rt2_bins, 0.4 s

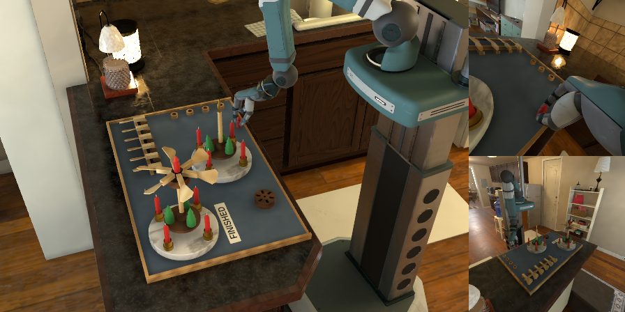R 365 -301 954, 33 10 -94, 29 -96 0, 2, tips 15 33 124, 17 57 125, 7 44 70. Base. Camera 955 994 2008, -31 -70 -65, -91 41 -1

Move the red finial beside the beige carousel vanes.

0 150 122 143 128 128 136 255 128 129 128 128 128 128 128 128 125 128 128 128
